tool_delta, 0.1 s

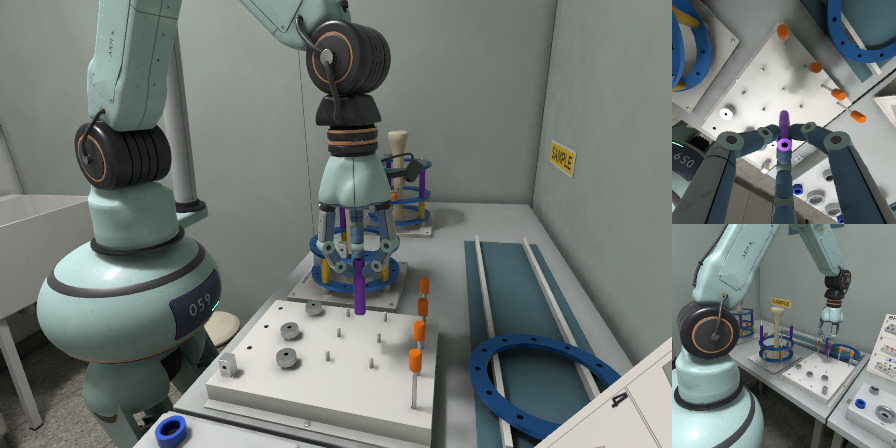R 17 214 442, 0 100 0, -5 0 -100, 11, tips 0 -13 146, 13 7 146, -11 7 146. Base. Camera 349, -2 33 94, 100 6 0

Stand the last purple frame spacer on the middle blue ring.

R486461471500500503489t500505498i493496496m507496496 B500500500
